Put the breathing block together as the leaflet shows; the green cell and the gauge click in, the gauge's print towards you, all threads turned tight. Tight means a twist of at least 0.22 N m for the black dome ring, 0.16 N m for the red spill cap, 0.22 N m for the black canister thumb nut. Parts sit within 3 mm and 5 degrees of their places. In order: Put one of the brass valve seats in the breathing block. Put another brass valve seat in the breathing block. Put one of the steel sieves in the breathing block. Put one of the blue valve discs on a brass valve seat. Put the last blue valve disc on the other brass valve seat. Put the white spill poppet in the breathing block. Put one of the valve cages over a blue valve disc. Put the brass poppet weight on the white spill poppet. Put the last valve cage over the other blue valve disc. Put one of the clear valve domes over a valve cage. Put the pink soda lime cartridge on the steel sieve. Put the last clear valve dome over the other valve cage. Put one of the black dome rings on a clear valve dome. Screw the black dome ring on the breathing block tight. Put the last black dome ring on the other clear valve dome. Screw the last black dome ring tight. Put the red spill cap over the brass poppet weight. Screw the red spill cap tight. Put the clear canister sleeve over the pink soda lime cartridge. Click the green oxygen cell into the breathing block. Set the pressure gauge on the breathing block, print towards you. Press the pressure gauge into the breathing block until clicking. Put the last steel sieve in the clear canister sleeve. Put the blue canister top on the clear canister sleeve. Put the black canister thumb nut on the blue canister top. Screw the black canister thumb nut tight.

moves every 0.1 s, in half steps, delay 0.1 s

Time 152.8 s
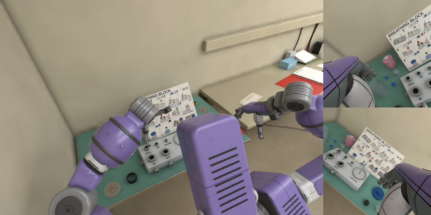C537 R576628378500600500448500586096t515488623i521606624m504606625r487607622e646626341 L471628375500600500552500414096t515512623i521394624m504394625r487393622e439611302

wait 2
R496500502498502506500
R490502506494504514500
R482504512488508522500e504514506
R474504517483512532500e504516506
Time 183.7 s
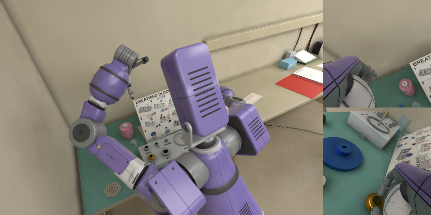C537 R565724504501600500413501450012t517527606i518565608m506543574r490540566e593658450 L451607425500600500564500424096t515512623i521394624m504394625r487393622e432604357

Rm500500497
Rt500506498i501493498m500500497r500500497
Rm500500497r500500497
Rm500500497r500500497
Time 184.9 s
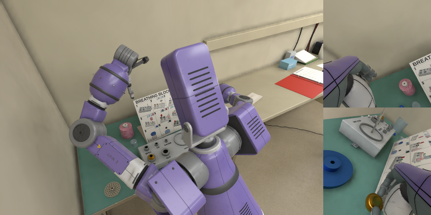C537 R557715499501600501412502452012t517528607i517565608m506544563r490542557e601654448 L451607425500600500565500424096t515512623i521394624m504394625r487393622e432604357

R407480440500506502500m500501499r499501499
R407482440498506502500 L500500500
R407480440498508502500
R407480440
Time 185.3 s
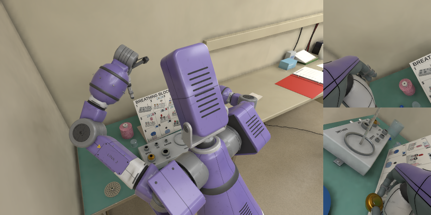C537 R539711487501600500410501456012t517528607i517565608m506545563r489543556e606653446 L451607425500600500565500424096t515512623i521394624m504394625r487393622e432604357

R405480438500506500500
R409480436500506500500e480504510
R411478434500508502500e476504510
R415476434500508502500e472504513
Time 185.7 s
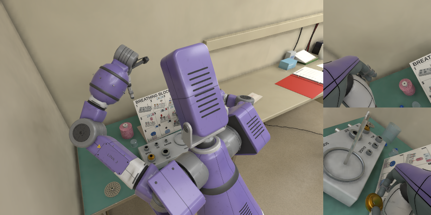C537 R520707474501600501408502460012t517528607i517565608m506545562r489543556e603654447 L451607425500600500565500424096t515512623i521394624m504394625r487393622e432604357

R421476430498506502500e468508513
R424476423498506500500e466514513
R432472419500506500500e466512511
R438470413500506502500
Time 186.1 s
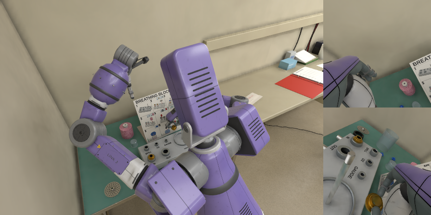C537 R504702459501600500406501465012t517528607i517565608m506545562r489543556e597656450 L451607425500600500565500424096t515512623i521394624m504394625r487393622e432604357

R450466407500506502500
R462466403498506500500
R472466401498506500500
R480472400498508500500
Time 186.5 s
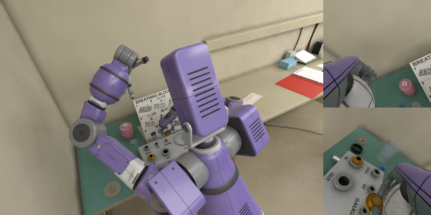C537 R495695440501600500405501469012t517528607i517565608m506545562r489543556e590658451 L451607425500600500565500424096t515512623i521394624m504394625r487393622e432604357

R482494406
R486524422500506500500
R493544452
R498544480500504500500
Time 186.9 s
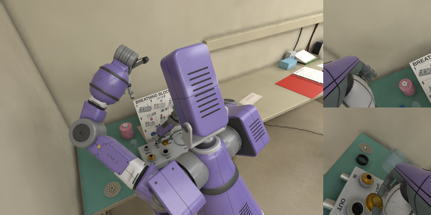C537 R491696422501600501404501473012t517528607i517565608m506545562r489543556e584661452 L451607425500600500565500424096t515512623i521394624m504394625r487393622e432604357

R500530496
hold
hold
hold
R500512500
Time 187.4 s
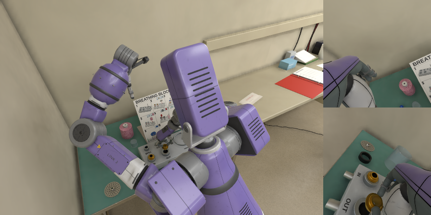C537 R491701421501600500403501474012t517528607i517565608m506545562r489543556e584665450 L451607425500600500564500424096t515512623i521394624m504394625r487393622e432604357

R500524498498500500500
R500532498498500498500
R500534498
R500532500
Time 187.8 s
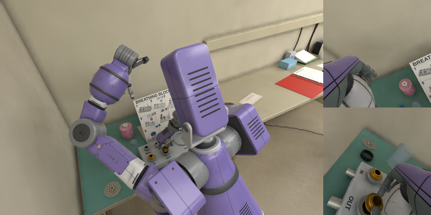C537 R491706421502600500403501474012t517528607i517565608m506545562r489543556e584666450 L451607425500600500564500424096t515512623i521394624m504394625r487393622e432604357

R500528498
R500518500
hold
hold
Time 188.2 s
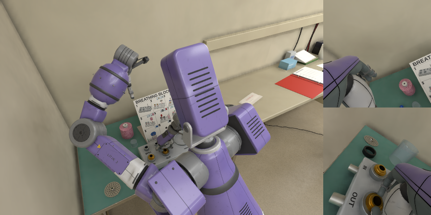C537 R491710421501600500403501474012t517528607i517565608m506545562r489543556e585668448 L451607425500600500564500424096t515512623i521394624m504394625r487393622e432604357

Rt500505498i501495498
Rt500502499i500498499
Rt500499500i500501500
Rt500498500
Rt500497500i500502500
Rt500497500i500503500
Rt499497500i499505500m500499503r500499502
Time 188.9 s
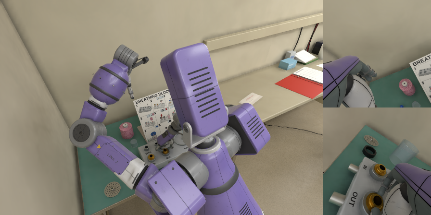C537 R491711421502600500403501474015t517525607i517566608m506545562r489543556e585669448 L451607425500600500565500424096t515512623i521394624m504394625r487393622e432604357

Rm500499505r500499505
Rt500499500m500499505r500499505
Rm500499505r501499504
R500498500m500499505r501499504
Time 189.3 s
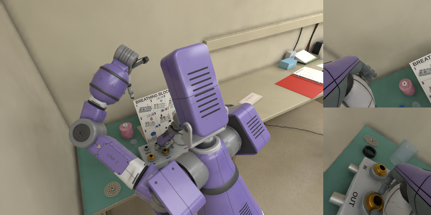C537 R491711421502600500403501474019t516523607i517571608m506544568r489541561e585669448 L451607425500600500564500424096t515512623i521394624m504394625r487393622e432604357

R500488500m500500505r500499504
R500476500
R500470500m500500502r500500502
R500472500e496482508
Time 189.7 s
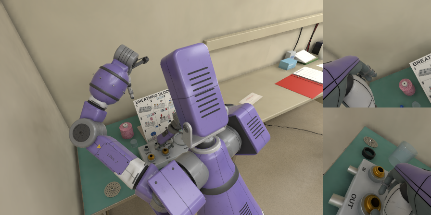C537 R491708421502600500403502474019t517523607i517571608m506544573r490540565e584668449 L451607425500600500564500424096t515512623i521394624m504394625r487393622e432604357

R500482500m500500501
hold
hold
hold
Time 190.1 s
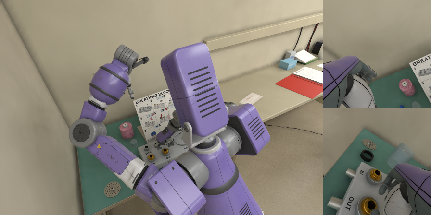C537 R491705421502600500403501474019t517523607i517571608m506544574r490540566e584665450 L451607425500600500564500424096t515512623i521394624m504394625r487393622e432604357

hold
Re498526488
R498500500e496550476
Re493564466
Re489566460
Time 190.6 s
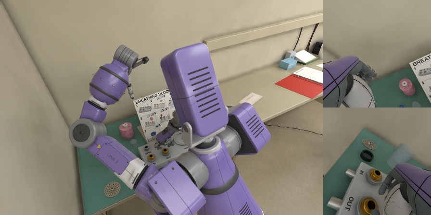C537 R491705421502600500403501474019t517523607i517571608m506544574r490540566e584670448 L451607425500600500565500424096t515512623i521394624m504394625r487393622e432604357

Re485568456
Re481568450
Re475566446
Re471564441
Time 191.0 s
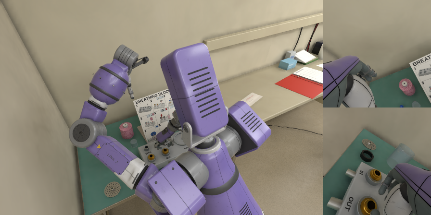C537 R491705421501600499403501474019t517523607i517571608m506544574r490540566e581684439 L451607425500600500565500424096t515512623i521394624m504394625r487393622e432604357

Re475546454
R500500500
hold
hold
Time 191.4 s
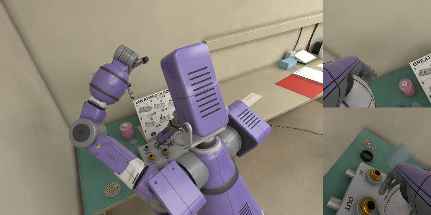C537 R491705421502600499403501474019t517523607i517571608m506544574r490540566e577693430 L451607425500600500564500424096t515512623i521394624m504394625r487393622e432604357

hold
R500476500498506500500
R502450502498516500500
R504424508496524500500
R510406516494532498500e469466541
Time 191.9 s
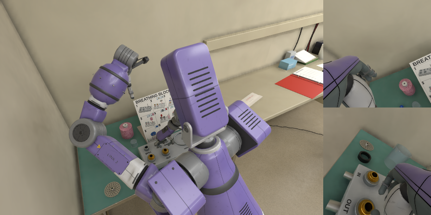C537 R491700421501600499402501479019t517523607i517571608m506544574r490540566e575692431 L451607425500600500564500424096t515512623i521394624m504394625r487393622e432604357

R519400532492534498500e493436564
R531404547492536500500e521418570
R545418565492538500500e555414559
R556436577492538500500e569430535
